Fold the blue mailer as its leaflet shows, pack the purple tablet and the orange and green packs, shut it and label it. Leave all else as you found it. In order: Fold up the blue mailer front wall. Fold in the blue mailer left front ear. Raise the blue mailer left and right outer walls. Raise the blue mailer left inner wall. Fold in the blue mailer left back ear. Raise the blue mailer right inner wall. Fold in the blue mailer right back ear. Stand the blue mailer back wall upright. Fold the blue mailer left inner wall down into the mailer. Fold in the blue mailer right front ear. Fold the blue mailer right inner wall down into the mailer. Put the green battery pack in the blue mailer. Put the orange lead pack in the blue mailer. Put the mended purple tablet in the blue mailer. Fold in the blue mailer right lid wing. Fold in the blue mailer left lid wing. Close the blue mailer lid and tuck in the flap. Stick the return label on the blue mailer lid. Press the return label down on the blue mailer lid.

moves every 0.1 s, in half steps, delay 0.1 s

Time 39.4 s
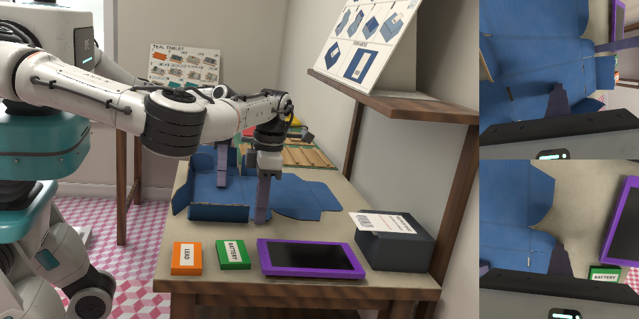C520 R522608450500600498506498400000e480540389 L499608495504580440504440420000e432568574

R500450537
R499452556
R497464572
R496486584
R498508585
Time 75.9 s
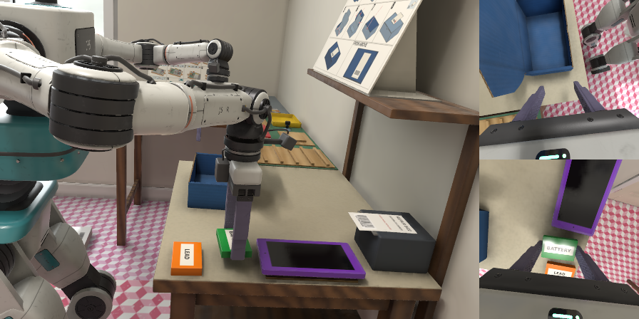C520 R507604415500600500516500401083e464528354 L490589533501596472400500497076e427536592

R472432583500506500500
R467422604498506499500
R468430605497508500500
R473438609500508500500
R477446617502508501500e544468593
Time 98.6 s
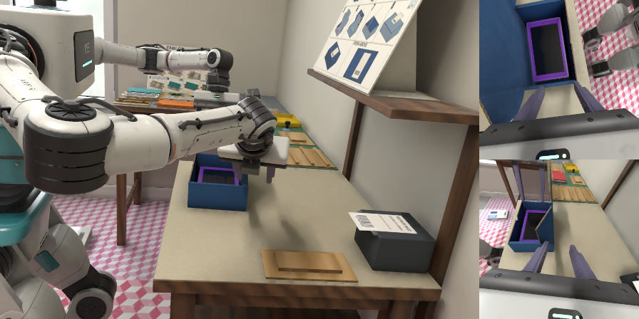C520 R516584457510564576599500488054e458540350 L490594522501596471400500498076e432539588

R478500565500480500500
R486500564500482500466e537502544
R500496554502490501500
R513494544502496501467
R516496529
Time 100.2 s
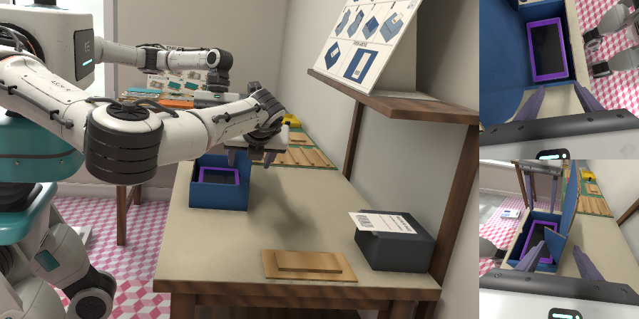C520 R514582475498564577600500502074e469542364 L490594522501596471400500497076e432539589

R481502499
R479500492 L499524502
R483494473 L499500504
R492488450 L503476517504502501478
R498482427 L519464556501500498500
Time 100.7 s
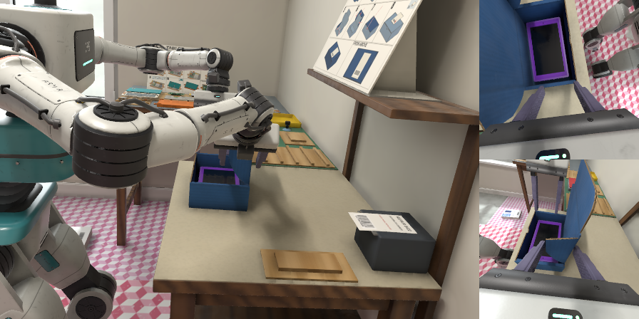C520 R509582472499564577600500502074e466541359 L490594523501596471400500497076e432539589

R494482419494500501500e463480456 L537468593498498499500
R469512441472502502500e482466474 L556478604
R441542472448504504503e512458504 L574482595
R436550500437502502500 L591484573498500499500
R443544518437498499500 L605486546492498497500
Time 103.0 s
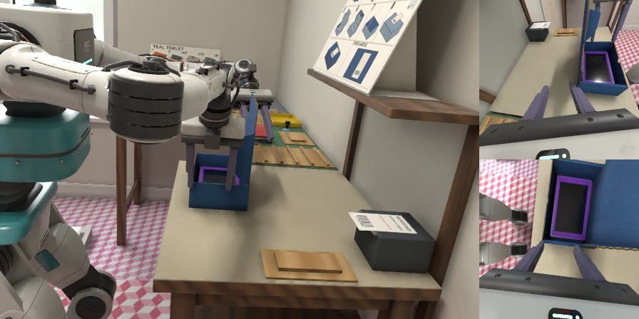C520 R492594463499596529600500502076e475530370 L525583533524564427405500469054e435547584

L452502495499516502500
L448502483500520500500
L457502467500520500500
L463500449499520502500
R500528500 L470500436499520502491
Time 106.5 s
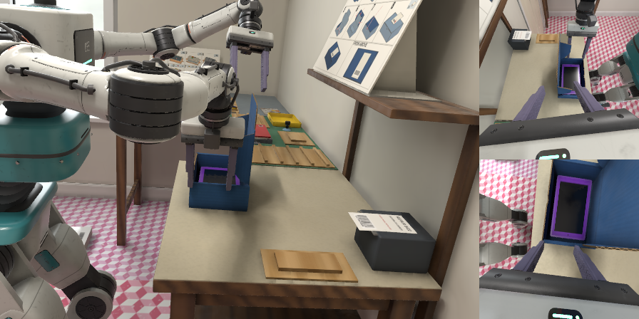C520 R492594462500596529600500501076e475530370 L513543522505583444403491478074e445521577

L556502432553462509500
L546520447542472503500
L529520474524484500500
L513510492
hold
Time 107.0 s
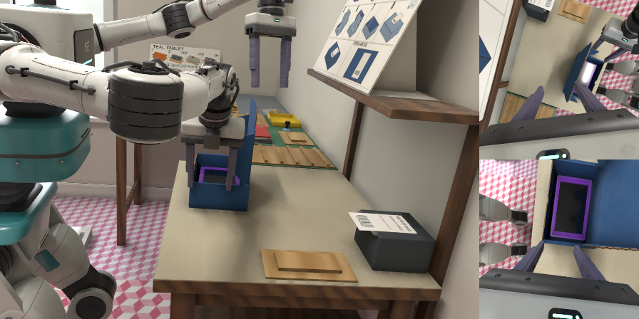C520 R492594462500596529600500501076e475530370 L525541507509598485414500448080e459505549

hold
hold
hold
hold
L504512498
L505522496500502500500e503504502
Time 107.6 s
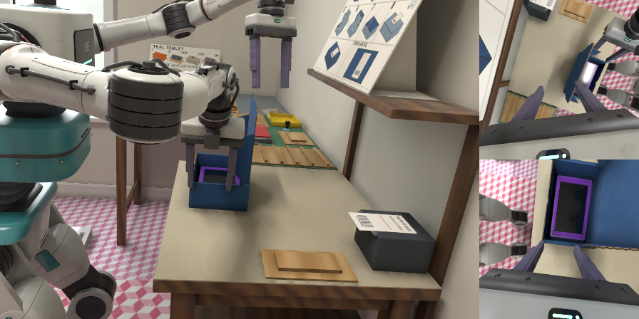C520 R492594462500596529600500501076e475530370 L525541507509598485415500448080e459506549

L506534499e500510510
L502536501
L487526501
L474524501
L473528500502500501500
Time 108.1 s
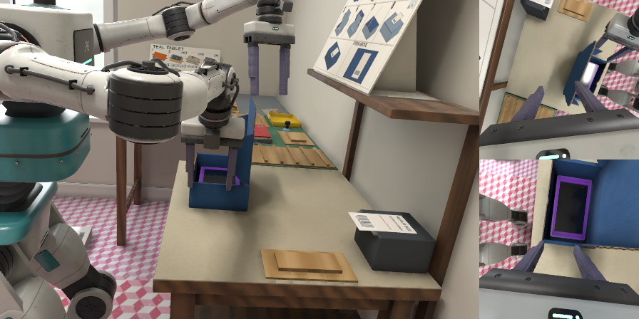C520 R492594462500596529600500501076e475530370 L524545506509598484414500449080e458508552

L476532500
L479538502
L482548502
L486558502
L492570501
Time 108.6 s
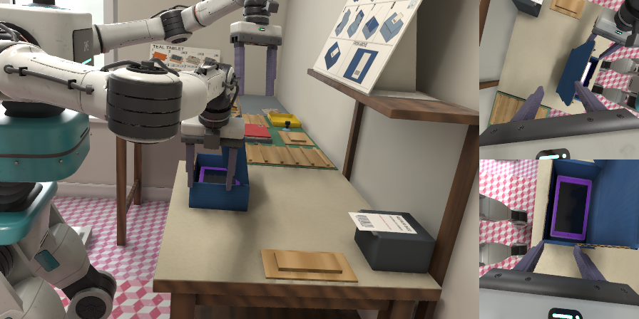C520 R492594462500596529600500501076e475530370 L515547506507598483414498449081e456510560

L499570502
L499552502502500494491
L500540500
L497534498501500498486e493506513
L491530496e495508511
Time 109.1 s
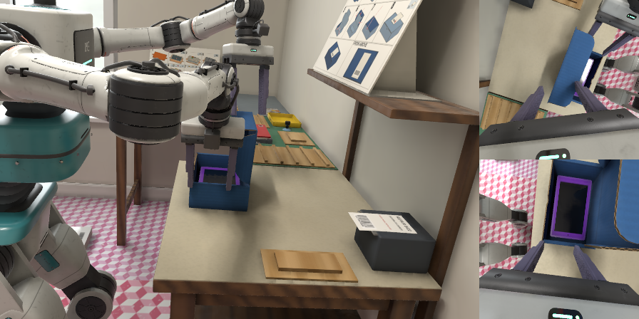C520 R492594462500596529600500501076e475530370 L512560506508598484414499449077e454518565

L481528499e489510519
L470530498500500493500e482518532
L458532500499498487500e470518545
Re503506507 L453540500500498483500e466524547
L453546500502500480500e464524546
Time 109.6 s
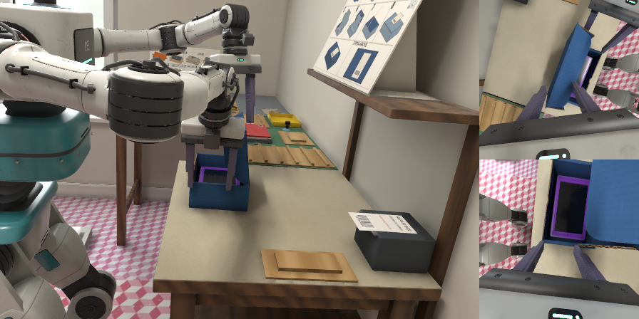C520 R492594462500596529600500501076e475530370 L505567505514598485414504449067e450521572

L460548501500500476500
L463554500500500476500
L472552502500500476500
L479548502500498476500
L486546502499498477497
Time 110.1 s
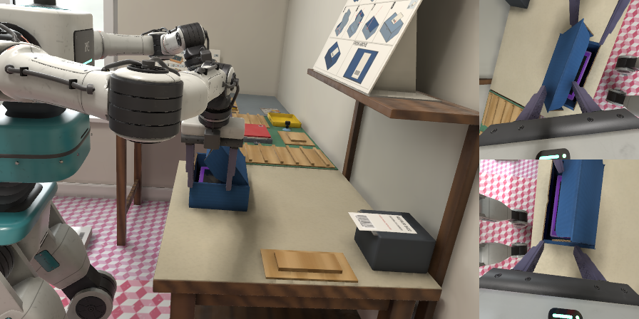C520 R492594462500596529600500501076e475530370 L493578505536592485417525450067e440527583

L489544502500500480508
L492538501499498487500
L494534501499498494510
L494530501497498500500
L495526504497498508490
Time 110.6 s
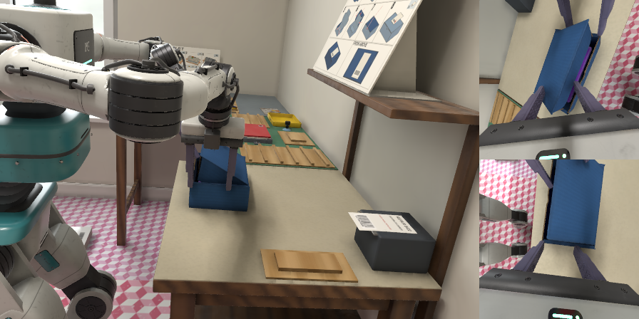C520 R492594462500596529600500501076e475530370 L489587505551585486423539450078e435534587

L496522505498498523490
L496520502500498537506
L491518496500498544500
L484516488498498548527
L487514491497498545500
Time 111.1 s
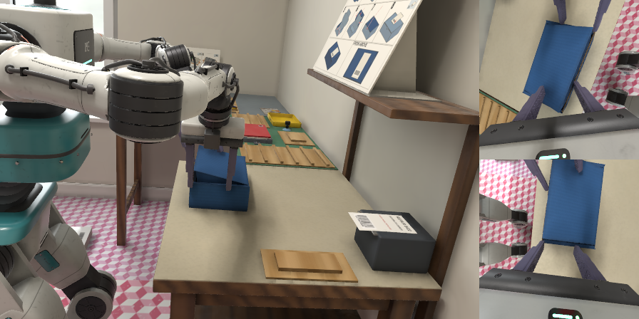C520 R492594462500596529600500501076e475530370 L487591504532594486416521449084e439533584

L492516494498500540500
L497520498498500530500
L498522499498500523500e513506485
L500522500e507504490
Le501504498
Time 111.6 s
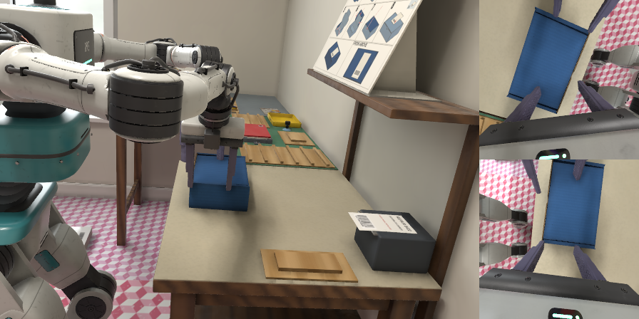C520 R492594462500596529600500501076e475530370 L485593503502599486414494448096e445533577

hold
hold
R500494500 L497488500
R508464496495498496460 L498456506494502508496
R549454476494500481460 L503446537496506502500
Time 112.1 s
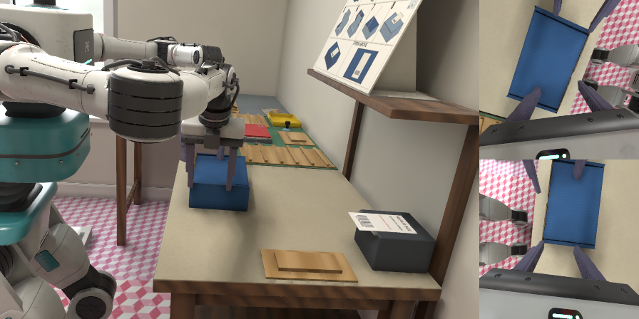C520 R492594462499596528600501501077e475530370 L484593503501599487415494448096e446532577

R591470449491504464460 L504458570498510496492
R614492437488506455464e482480467 L505472585499510494500
R619502438489506450500 L506476588499512494488
R619504438489508447500 L504476590499512494500
R617508437487508446500 L506476588500512493496
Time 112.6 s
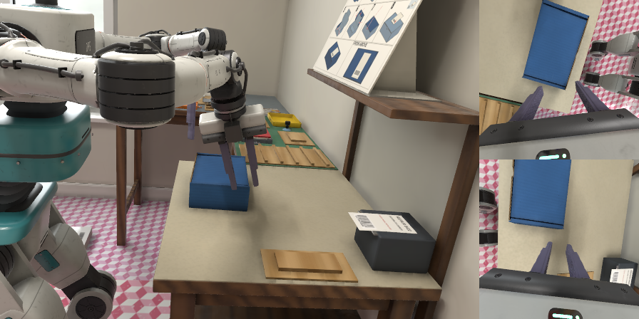C520 R515588450530593520595469499037e472525365 L486582520502599484410495456084e435528587

R620510436488508445500 L506474588500512493500
R619508438489508443500 L505476582501510496500
R616508438488508445500e491530489 L503486551501506496500
R611510442489506447500e495534496 L501496516501502498500
R586508453492504457500e497532500
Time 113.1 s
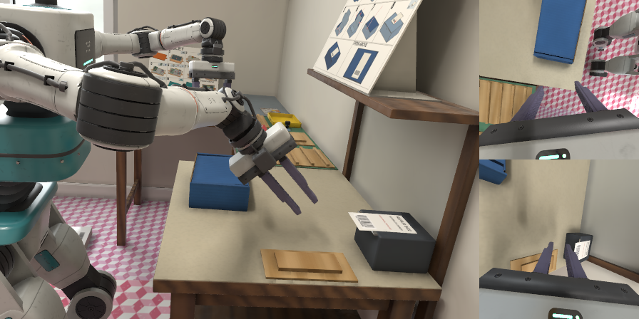C520 R547589433573568507568427499030e469531360 L487575541506598483406500465080e423527595

R554506470494504471500 L501502498
R527502487498502486500
R507504497499500494500
R501502498
hold
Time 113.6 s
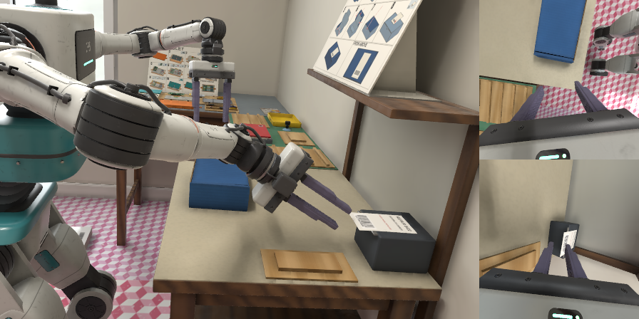C520 R560590426587550502550413501030e468536361 L487575541506598484406500465080e423527595

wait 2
R500500500 L498500499
R498498499
hold
R500500500
hold
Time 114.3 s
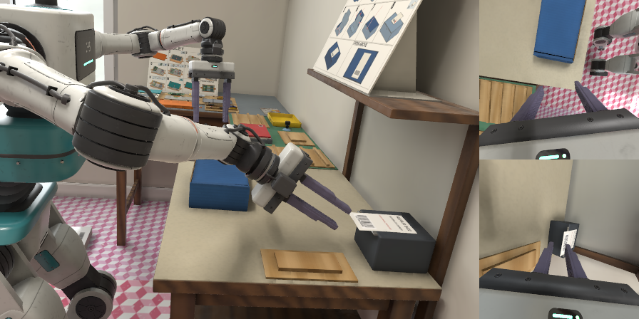C520 R560590426587550502550413501030e468536360 L487575541506598484406500465080e423527595

L500500500
R512502501
R535504503500502500500
R548504502
R546502501
R532494501500500500486
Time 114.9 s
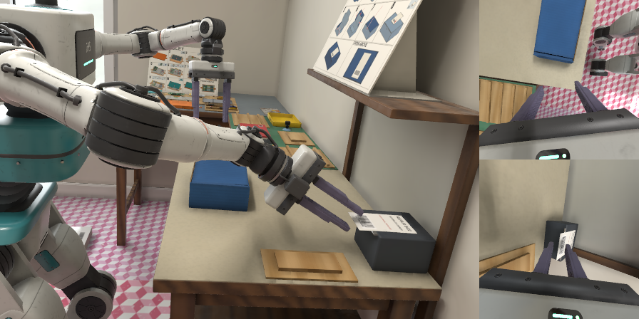C520 R568591426587550501550413501030e470536364 L487575541506598484406500465080e423527595

R514486501
R504486501
R501492498
hold
hold
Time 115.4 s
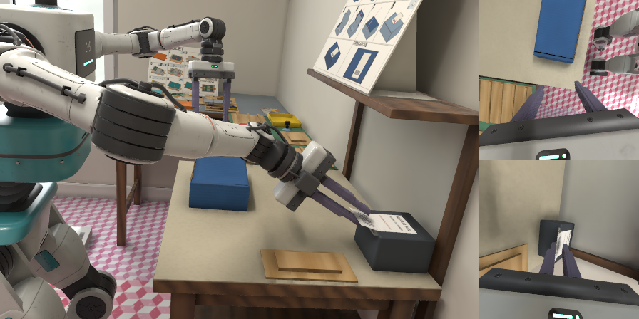C520 R571589426587550501550413501016e472536365 L487575541506598484406500465080e423527595

R499500502500500500484
hold
hold
hold
R500486500
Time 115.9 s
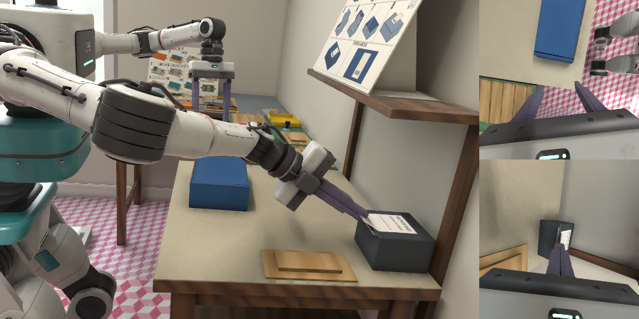C520 R571589426587550501550413501000e472535365 L487575541506598484406500465080e423527595

R500460500
R500432500e497466490
R504418498e499458494
R507420500e501460496
R507430500e500468500
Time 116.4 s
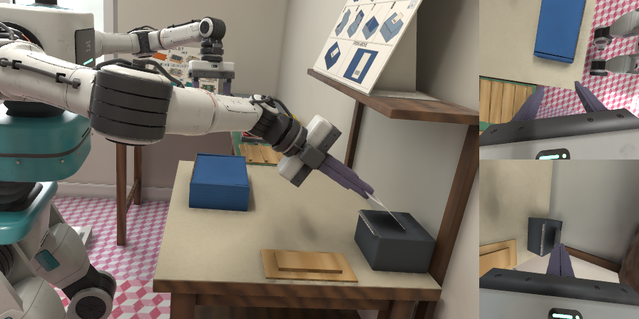C520 R571574426587550501550413501000e471529364 L487575541506598484406500465080e423527595

R487452515e502478504
R452476542500500503500e506486509 L500498500
R426494562501500506500e510490517
R418496569 Le497496500
R418500569499500504500
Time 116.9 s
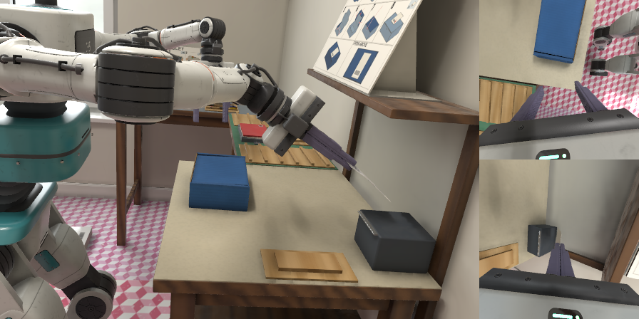C520 R560565436585552502552414501000e472523366 L486575541506598484406500465080e423527595

R421498569501500506500
R421498569501500506500
R418496569500500507500
R418494569500500507500
R419494568500500507500
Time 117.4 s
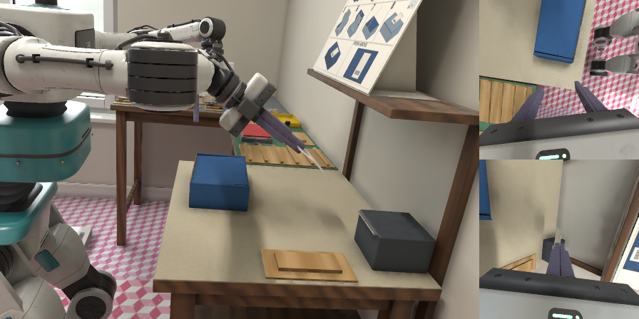C520 R538564455583556502556417501000e478522377 L486575541506598484406500465080e423526595

R419494568500500507500e521488574
R418496566499500509500e517484579
R418500566499500509500
R416508568499500512500e507480589
R416516568499500514500e499460590
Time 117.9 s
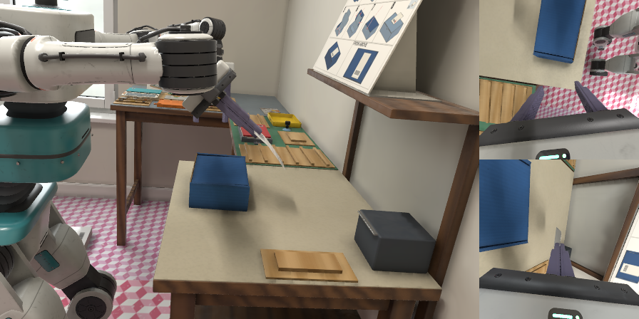C520 R516563473578562502562422501000e483519397 L486575541506598484406500465080e423526595

R419524565500500517500e490446586
R431530554500500517500e486458574
R452526539501500513500e490478547
R472516522e494488525
R490506507500498503500
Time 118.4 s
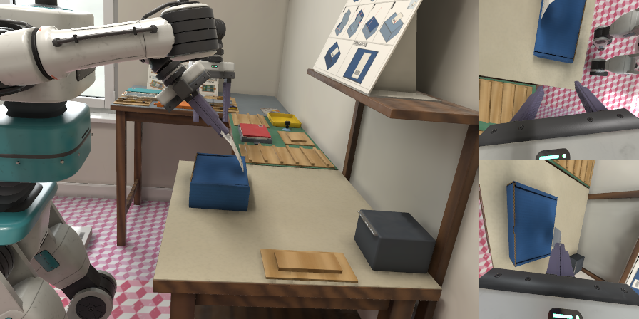C520 R498569487570571501571430501000e481509418 L486575541506598484406500465080e423526595

R499502502
hold
hold
R502518501
R503534500
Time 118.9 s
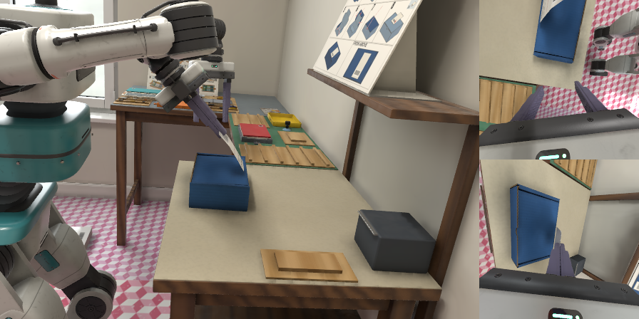C520 R497570488570572502572430502000e481509419 L486575541506598484406500465080e423526595

R503528500
R497514500
R487520501
R476532500
R471542499
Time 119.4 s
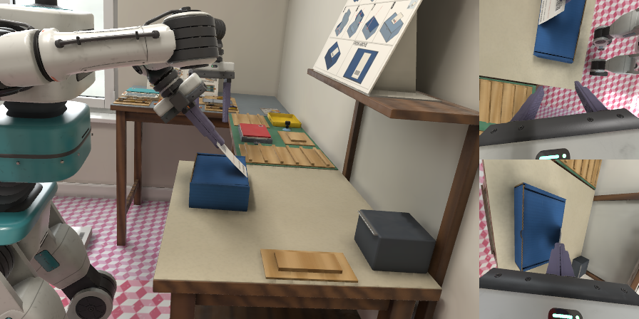C520 R496578488570572502572430502000e481512420 L486575541506598484406500465080e423526595

R471546499
R477540498
R483532500
R490526500
R493524500
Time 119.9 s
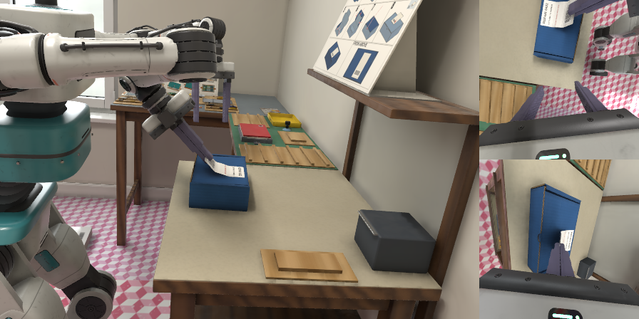C520 R490588487570571502571430502000e481519425 L486575541506598484406500465080e423526595

R494514501
R497504500499500502512
R500496500e499492502
R503494500500500500520e501488496
R504494501
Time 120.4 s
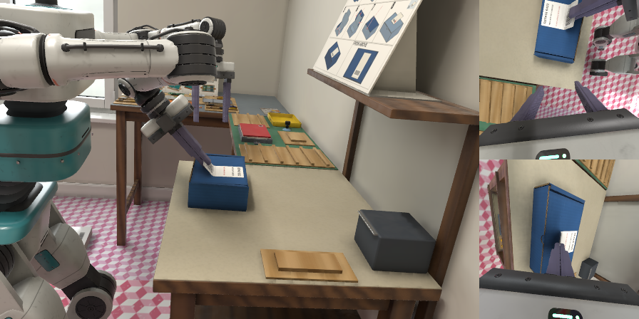C520 R489590487569572501572431502000e481520426 L487575541506598484406500465080e423526595

hold
hold
R497500500
R480494500e495482514
R461488499e487466528
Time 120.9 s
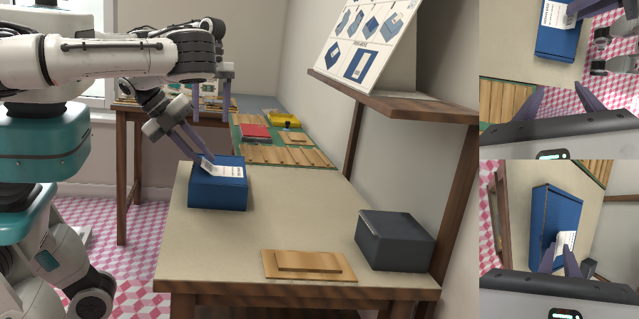C520 R489589487570572501572430502020e481519426 L487575541506598484406500465080e423526595

R454482499e483456530
R458484500e483458527
R476490500e489472515
hold
hold
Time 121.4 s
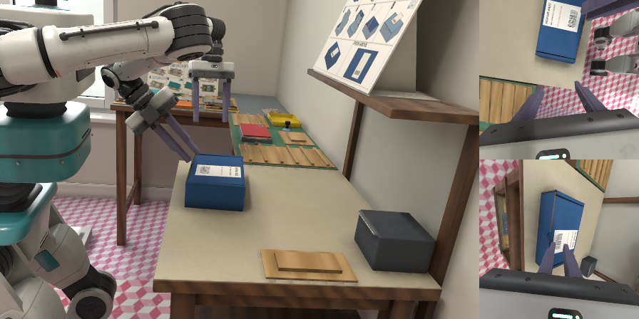C520 R480586487570572502572430502020e477510433 L486575541506598484406500465080e423527595

hold
R522492501
R546486501
R556500501
R552520500
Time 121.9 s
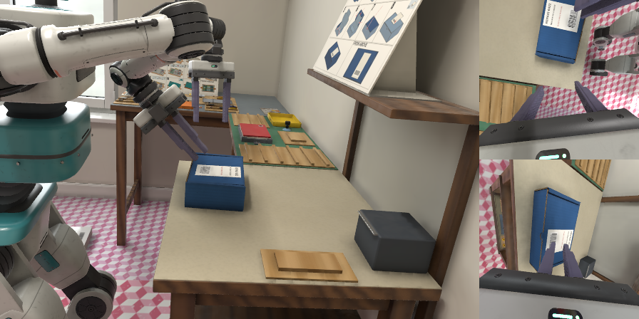C520 R486584487570572501572430502020e478509429 L486575541506598484406500465080e423526595

R532538501
R510546500
R500532500
R497512500
R500490500
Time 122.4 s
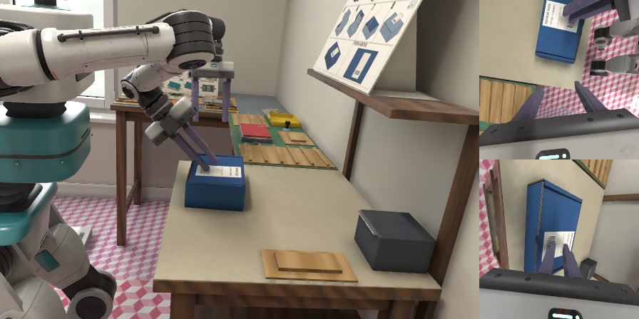C520 R492591487571571501571429501019e480513428 L486575541506598484406500465080e423526595

R509468501
R538470502
R559492500e505490472
R547524500e506506485
R517542500
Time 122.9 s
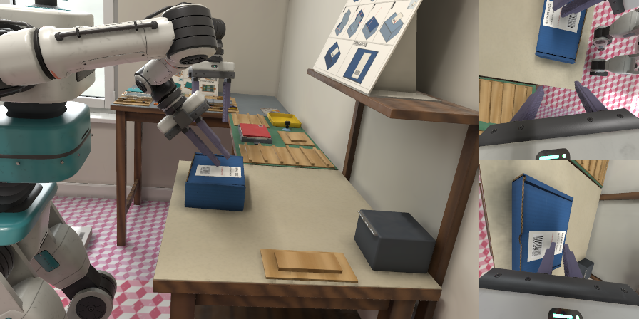C520 R501587488570572501572430502020e480510423 L487575541506598484406500465080e423526595

R499532502
R497514500
R500492500
R507472500
R536470501
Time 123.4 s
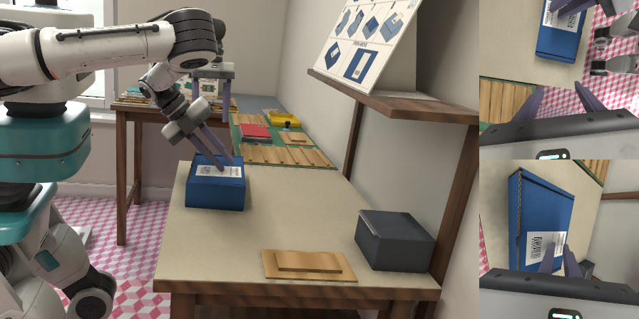C520 R502589488570571501571430502020e481512423 L487576541506598484406500465080e423526595

R559492500
R546524501
R517544500e504520505
R500532500
R497516500
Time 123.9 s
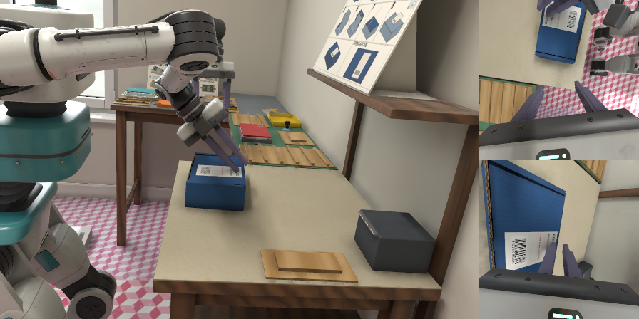C520 R511590488571571501571429501019e481512420 L486575541506598484406500465080e423526595

R502496501
R498466499501500506516
R475430490505498511500
R448414473509494519530
R439432441508494523500
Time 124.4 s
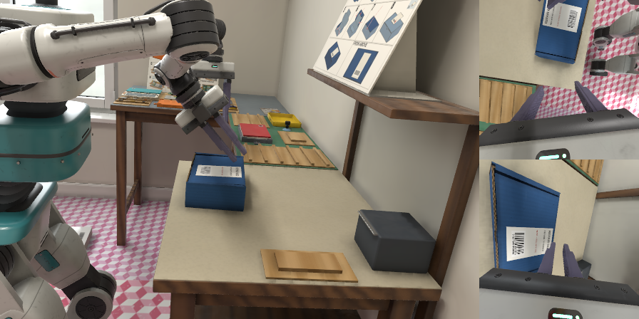C520 R507581486566575504575434501020e481508417 L486575541506598484406500465080e423526595

R441456411508494523540e487470375
R446472394510494524526e475482354
R445478389510494524520
R445480389507494525500
R449482397505494524500
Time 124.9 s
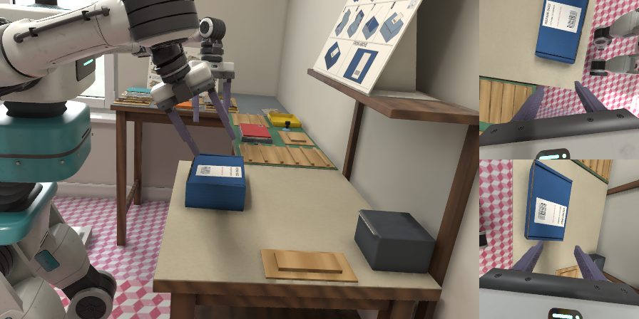C520 R492570461548586515587451501080e476502382 L486575541506598484406500465080e423526595

R468488435504496515500
R488496476
hold
hold
hold
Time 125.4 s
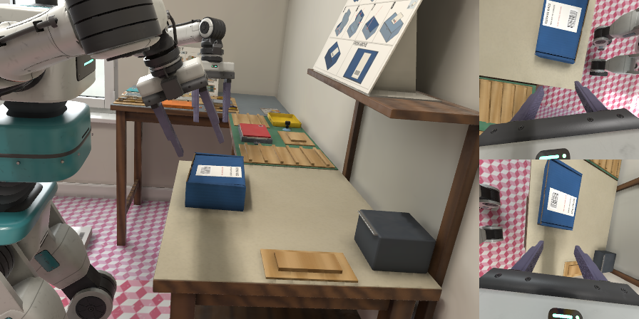C520 R487568450540590518591459502080e467505363 L486575541506598484406500465080e423526595

hold
hold
hold
hold
hold
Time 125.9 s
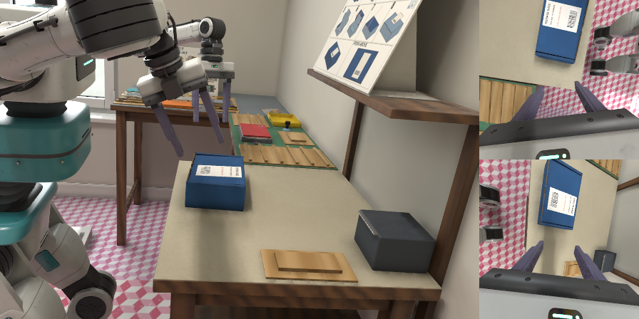C520 R487568450540590518591459502080e467505363 L486575541506598484406500465080e423526595

hold
hold
hold
hold
hold
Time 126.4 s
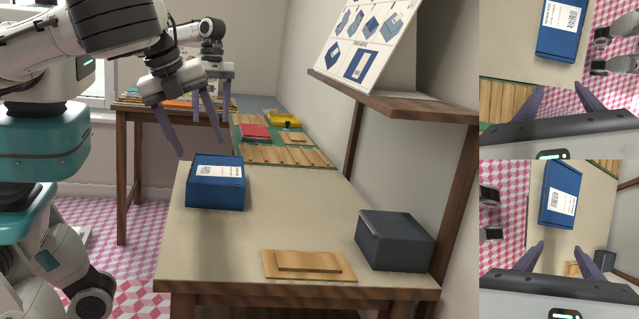C520 R487568450540590518591459502080e467505363 L486575541506598484406500465080e423526595

done
